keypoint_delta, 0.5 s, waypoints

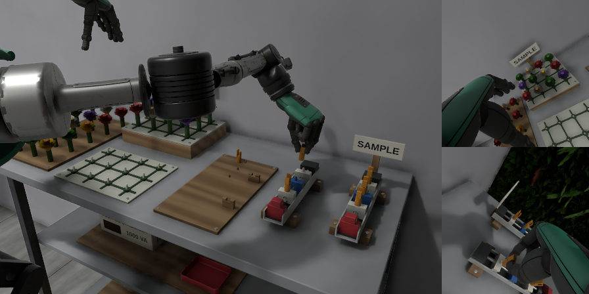R 190 396 821, 0 100 0, 88 0 -48, 0, tips 15 34 124, 16 53 126, 7 45 62, -10 42 56, -22 41 51. L -292 179 985, 0 100 0, -45 0 -89, 96, tips 15 12 123, 21 -106 124, 4 -106 125, -13 -107 122, -28 -104 102. Base. Camera 514, 0 43 90, 100 1 0

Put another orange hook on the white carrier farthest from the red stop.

R500509500509501495501500498t502514496i503487494m500500500r500502499l501499501 L500500499 B500500500
